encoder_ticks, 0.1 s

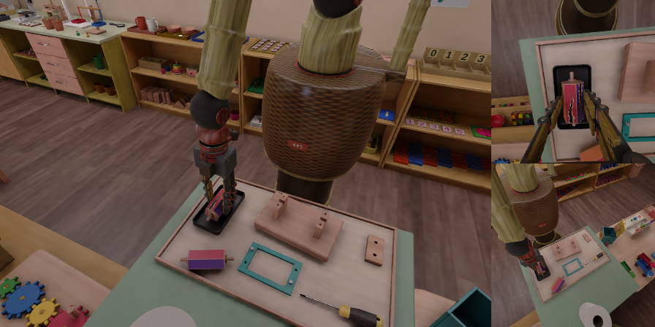R joints 17 7 76 78 0 20 -18, 449 -125 757, 0 0 -100, -2 100 0, 45. Torso joints 267. Camera 853 170 1312, -67 -36 -65, -47 88 0
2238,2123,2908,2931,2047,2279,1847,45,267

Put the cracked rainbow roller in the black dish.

2241,2120,2909,2933,2058,2275,1833,60,267
